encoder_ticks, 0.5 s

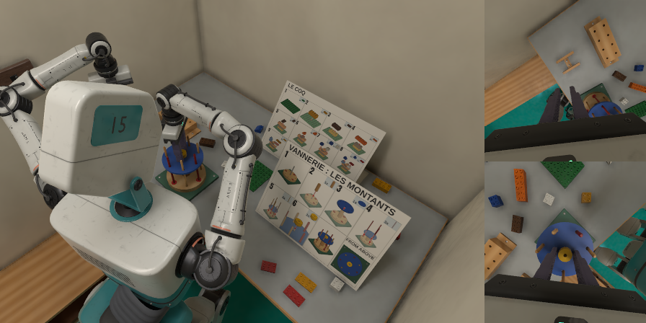R joints 118 -8 -100 73 121 -86 149, 402 111 932, 0 0 -100, -95 -31 0, 42. L joints 144 58 -120 95 -62 106 -97, 411 352 1032, 0 0 -100, 77 -64 0, 24. Torso joints 237. Base. Camera -184 -427 1812, 57 28 -77, 45 -89 0
3391,1955,911,2874,3423,1068,3743,42,3690,2707,683,3127,1346,3249,949,24,237,0,0,2048

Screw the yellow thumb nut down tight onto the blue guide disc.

3329,1961,987,2874,3338,1012,3141,42,3689,2708,683,3128,1345,3248,949,24,238,0,0,2048
